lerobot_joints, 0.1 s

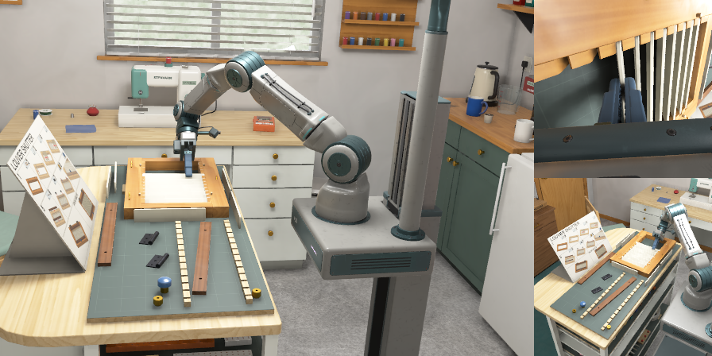R joints 37 54 -22 78 41 94 -69, 460 -315 49, 2 70 -71, 2 71 70, 4. Torso joints 548. Base. Camera 624 1550 708, -21 -92 -33, -98 20 6
{"j1.pos": 37.2, "j2.pos": 53.9, "j3.pos": -21.5, "j4.pos": 77.7, "j5.pos": 40.9, "j6.pos": 93.5, "j7.pos": -68.7, "grip.pos": 3, "t1.pos": 547.7, "forward.pos": 0.0, "left.pos": 0.0, "turn_left.pos": 0.0}

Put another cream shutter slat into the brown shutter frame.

{"j1.pos": 37.1, "j2.pos": 54.2, "j3.pos": -21.5, "j4.pos": 77.6, "j5.pos": 40.6, "j6.pos": 93.7, "j7.pos": -68.6, "grip.pos": 0, "t1.pos": 547.7, "forward.pos": 0.0, "left.pos": 0.0, "turn_left.pos": 0.0}
